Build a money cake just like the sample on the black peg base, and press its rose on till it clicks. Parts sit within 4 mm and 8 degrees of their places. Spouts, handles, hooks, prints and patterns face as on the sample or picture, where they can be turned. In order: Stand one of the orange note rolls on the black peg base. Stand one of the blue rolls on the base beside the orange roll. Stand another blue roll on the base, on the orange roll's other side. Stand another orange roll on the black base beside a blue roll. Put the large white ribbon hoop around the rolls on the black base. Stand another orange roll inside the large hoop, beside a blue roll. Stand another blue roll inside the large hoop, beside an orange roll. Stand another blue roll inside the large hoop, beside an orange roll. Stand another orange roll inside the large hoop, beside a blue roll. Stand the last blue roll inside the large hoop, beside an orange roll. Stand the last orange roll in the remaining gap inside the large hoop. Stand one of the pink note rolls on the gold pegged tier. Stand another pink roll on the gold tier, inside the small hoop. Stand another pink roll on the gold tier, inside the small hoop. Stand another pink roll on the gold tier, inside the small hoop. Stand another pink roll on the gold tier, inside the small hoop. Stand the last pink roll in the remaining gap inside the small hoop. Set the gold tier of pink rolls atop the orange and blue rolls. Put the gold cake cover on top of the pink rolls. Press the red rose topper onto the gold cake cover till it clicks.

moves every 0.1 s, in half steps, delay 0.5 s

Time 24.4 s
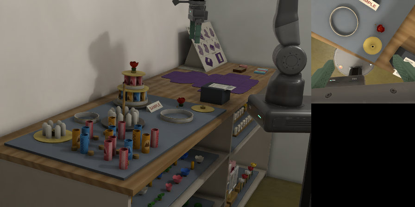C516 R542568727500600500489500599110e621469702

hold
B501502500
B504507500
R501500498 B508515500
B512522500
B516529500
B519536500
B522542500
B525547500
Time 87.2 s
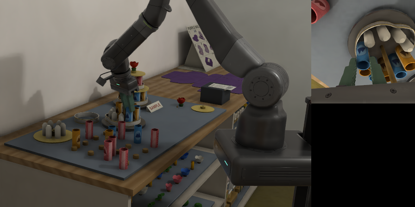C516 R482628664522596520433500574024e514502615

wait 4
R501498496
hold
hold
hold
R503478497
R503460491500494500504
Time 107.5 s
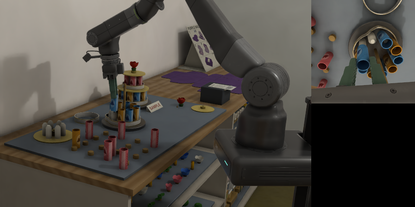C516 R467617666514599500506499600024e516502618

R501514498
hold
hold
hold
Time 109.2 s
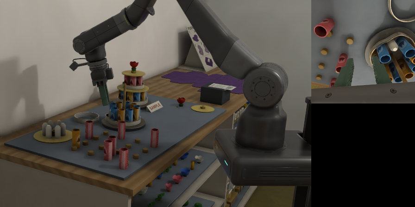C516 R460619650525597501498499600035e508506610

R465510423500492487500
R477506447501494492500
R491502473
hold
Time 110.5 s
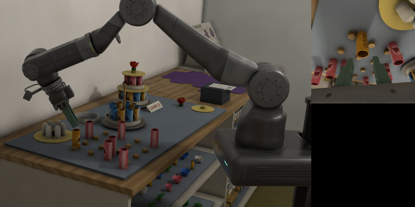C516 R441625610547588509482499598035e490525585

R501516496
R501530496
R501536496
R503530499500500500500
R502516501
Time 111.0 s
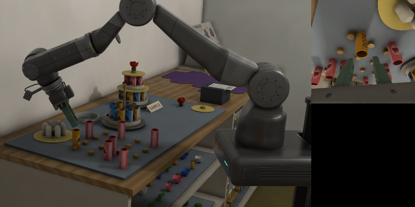C516 R441625611547588509482499598035e490525586

R502504501
hold
R503498499500500500487
hold
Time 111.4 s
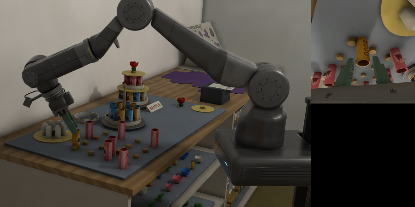C516 R441632610547588509482499598035e488529585

hold
hold
hold
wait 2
R503498499500500500497
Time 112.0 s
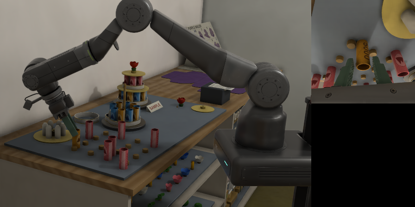C516 R441632610547588509482500598035e488530585

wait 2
R500476500
R501452503500504500500
R509428516500516500500
R515418533500534500500
R526432563500556500500
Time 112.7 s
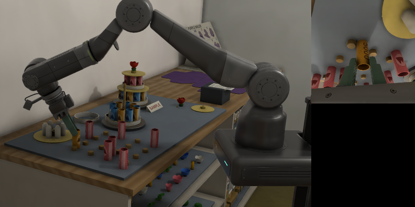C516 R441632610548588509482500598024e488530585

R536456588500574500500
R541472603499582502500
R540478605500584500500
R540480605500584500500
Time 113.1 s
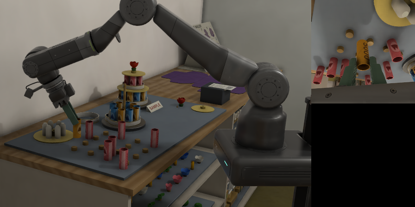C516 R442621612548588505491499600024e490525587

R541484603500582500500
R543482603500582500500
R543484603500582500500
R541488601499580502500
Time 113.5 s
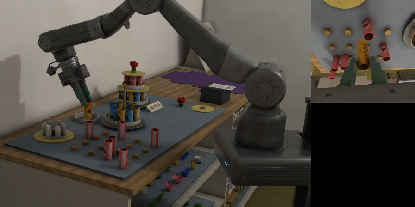C516 R449612632543588479544500590024e496519604

R538498593499576502500
R527514565500556500500
R515526535502536501500
R504520512502518501500
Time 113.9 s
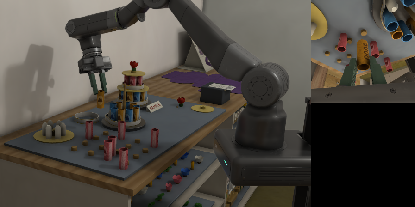C516 R457608655523588457589500546024e506516623

R504506501
hold
hold
hold
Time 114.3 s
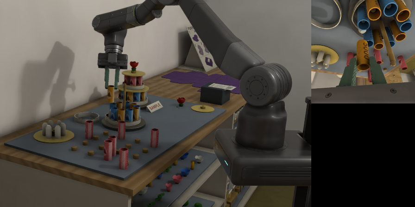C516 R463610672499587451600500499024e517514637

hold
hold
R501498496
hold
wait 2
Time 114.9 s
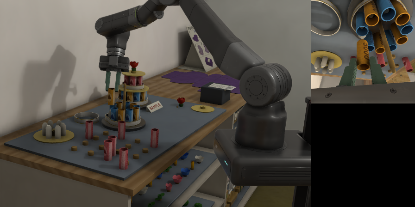C516 R464612673497588452600501494024e517514638

R504516500
R504536500
R504548500
R503546499
R503538499
R503526499
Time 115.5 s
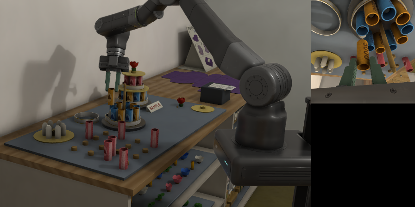C516 R464612673497588452600501494024e517514638

R503512499
hold
hold
hold
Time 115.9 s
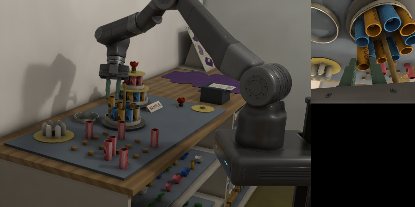C516 R464621673497588452600501494024e515519640

R501502498
R501508498
R501514498
R501516498500498500507
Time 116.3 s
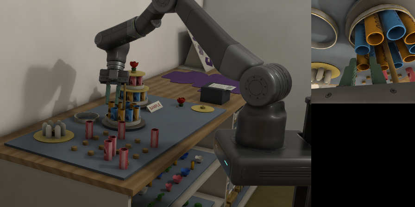C516 R464625673497588452600501494024e514521641

R501510498
R503502499500500500500
hold
hold
hold
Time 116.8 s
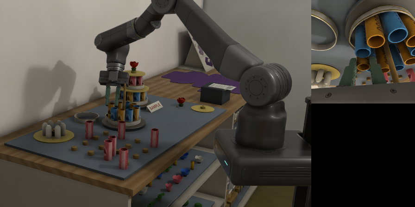C516 R464628673497588452600501495024e513523642

hold
hold
R501474498
R501450498502500501500
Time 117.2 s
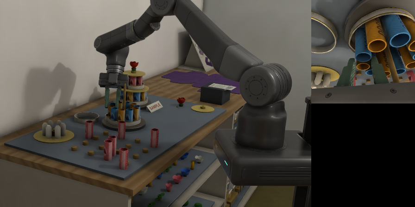C516 R464629673497588452600500495031e513523642

R501426498510502497500
R499418502520506492469
R485422512530510488500
R471442521537512486500
R464488527540514483500
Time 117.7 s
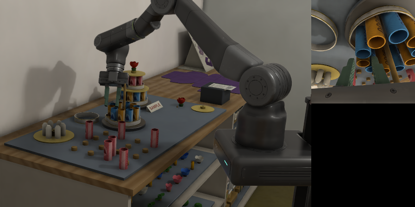C516 R464625673497588452600500495031e514522642

R466530528539516480500
R478566519532514482500
R491584507526510488500
R500598500515504493500
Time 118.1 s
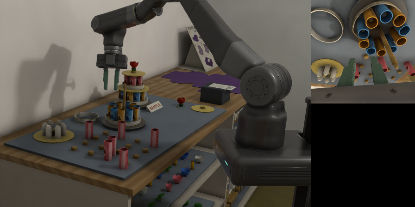C516 R460608676502596471599494488005e516510632

R503602499
R503586499
R503560497
R508530496
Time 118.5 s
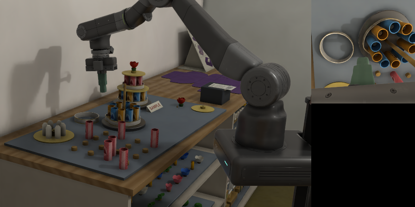C516 R455618680511599492596487477000e510515629

R513508494
R515496495
R512496496
hold
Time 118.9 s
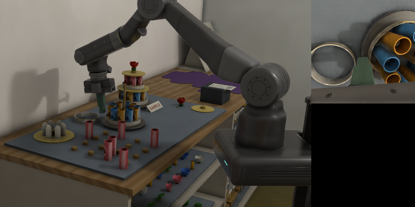C516 R455639680514599497596486475000e503527630

hold
R496498500
R490498503
hold
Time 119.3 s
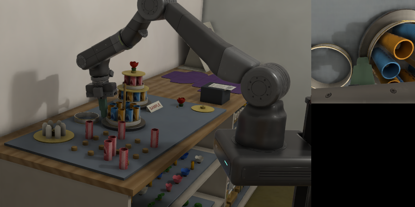C516 R457640680513599497596486475000e503526630

hold
R501498498
hold
R501494498
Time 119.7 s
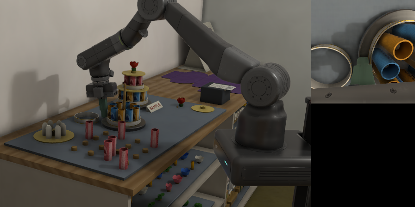C516 R456640680513599497596486475000e503527631

R503478499
R502462501499498502500
R493456508500478504500
R485458518503454510518
R478474524501436513500
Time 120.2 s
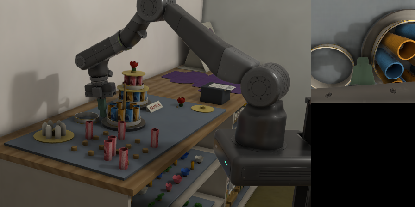C516 R456640680513599497596486475000e503527631

R474490529499426515500
R481512523498432512500
R489526511498444510500
R497520501498468506500
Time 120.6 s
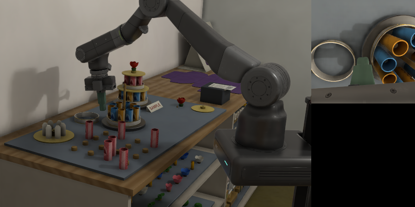C516 R454633682511599498598489486000e504524630

R501506498499488504500
R503498499
hold
R501500498
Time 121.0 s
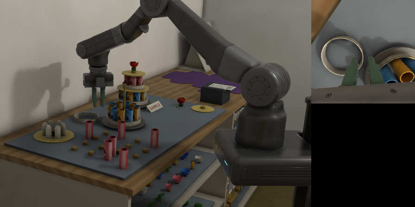C516 R450633687502600501594498535018e505524631

R501520498
R503538499
R503544499
R503536499
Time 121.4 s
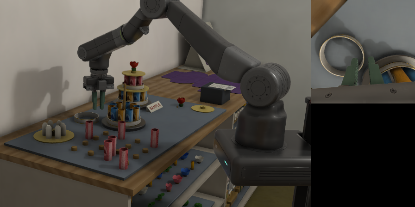C516 R449635687499600500590501545018e505525633

R503520499
hold
hold
R501496498500500500488
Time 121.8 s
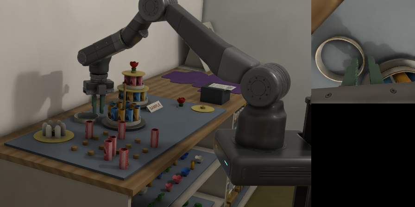C516 R449642687500600500590501544018e503529634

hold
hold
hold
R503498499
hold
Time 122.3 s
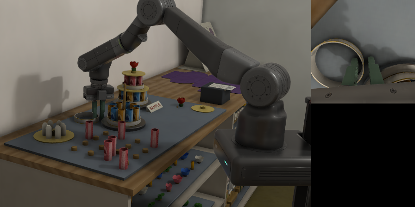C516 R450644687499600500590501544018e503530634

hold
R503482499
R503464499
R503438499
R501420498
R501400498503500499500
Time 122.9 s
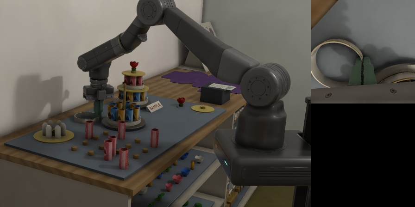C516 R449644687500600500590501544002e503531634

R500394496
R494406483503496493500
R485426467504494489500
R470452444507492486500
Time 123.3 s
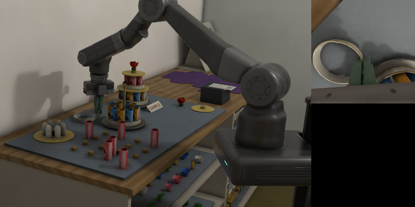C516 R450635687499600500590501544002e506524632

R458470423510492485500
R449486406509492482500
R444492398508492484500
R443494395510490485500
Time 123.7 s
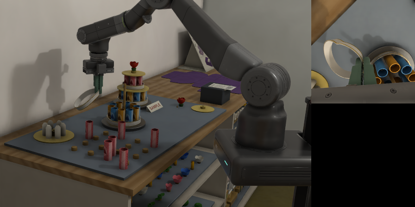C516 R448615685503600502589496546002e508515626

R443492395510490485500
R446496399510492485500
R449498406509492486500
R460504425509492488500
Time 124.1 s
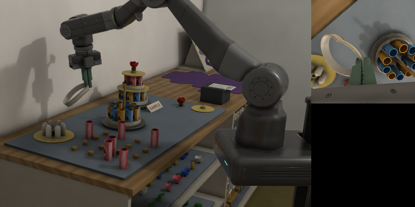C516 R439609668515599509585483550002e501517614

R472510445507494492500
R486520469504498495500
R496524488
R501518498
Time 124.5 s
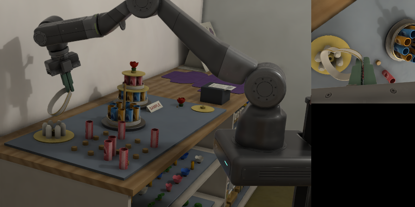C516 R428608648524596517579471554002e494523603

hold
hold
hold
R507516503
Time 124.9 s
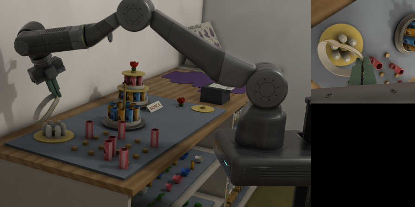C516 R421611636530593523574463555002e488531595

R513534505
R517540506
R515536506
R510532502
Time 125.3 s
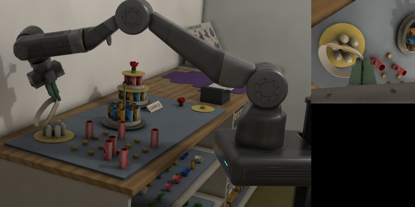C516 R420613635530593523575463555002e487533595

R503528497
R501516498
R501504498
hold
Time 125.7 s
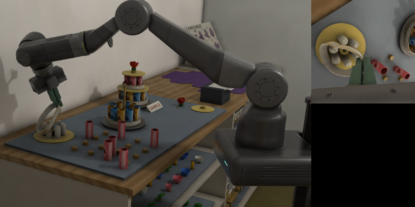C516 R422619636530593523575462555002e487533595

hold
R495506496
R490516492
R492520493
